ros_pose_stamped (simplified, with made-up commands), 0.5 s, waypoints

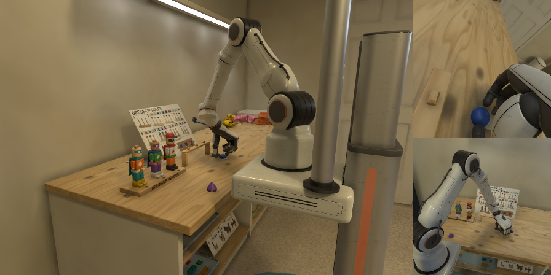R 472 -379 4, -1 0 -100, -32 -95 0, 24, tips 24 35 155, 24 98 157, 9 62 106, -14 57 94, -30 56 85. Base. Camera -113 870 415, 47 -86 -21, -88 -48 0
pose: {position: {x: 0.4722, y: -0.3787, z: 0.0038}, orientation: {x: -0.987, y: 0.161, z: 0.003, w: 0.001}}
gripper: {position: 0.0240}
thumb: {thumb_x: 0.0238, thumb_y: 0.0347, thumb_z: 0.1551}
index: {index_x: 0.0236, index_y: 0.0980, index_z: 0.1566}
middle: {middle_x: 0.0087, middle_y: 0.0620, middle_z: 0.1055}
ring: {ring_x: -0.0142, ring_y: 0.0569, ring_z: 0.0938}
little: {little_x: -0.0304, little_y: 0.0555, little_z: 0.0845}
base: {forward: 0.0000, left: 0.0000, turn_left: 0.000}

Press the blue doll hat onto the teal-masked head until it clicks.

pose: {position: {x: 0.4723, y: -0.3783, z: -0.0035}, orientation: {x: -0.987, y: 0.161, z: 0.000, w: 0.000}}
gripper: {position: 0.0189}
thumb: {thumb_x: 0.0241, thumb_y: 0.0382, thumb_z: 0.1547}
index: {index_x: 0.0241, index_y: 0.0926, index_z: 0.1562}
middle: {middle_x: 0.0088, middle_y: 0.0619, middle_z: 0.1041}
ring: {ring_x: -0.0142, ring_y: 0.0565, ring_z: 0.0934}
little: {little_x: -0.0297, little_y: 0.0555, little_z: 0.0835}
